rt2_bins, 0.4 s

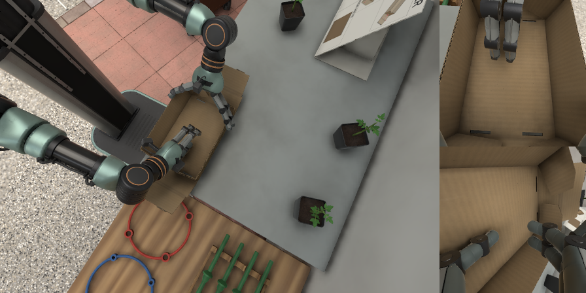R 456 -16 36, 9 76 -64, 8 64 77, 38, tips 0 -27 145, 12 28 147, -12 28 147. L 442 60 55, 1 -61 -79, -100 1 -3, 126, tips 0 102 125, 12 -102 129, -12 -102 128. Base. Camera 623 -141 684, -12 22 -97, 88 47 -1

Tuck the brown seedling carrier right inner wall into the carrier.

0 128 128 128 128 128 128 136 128 128 128 128 128 128 128 128 128 135 128 125 128 125 128 0 128 128 128 128 128 128 128 128 128 128 128 128
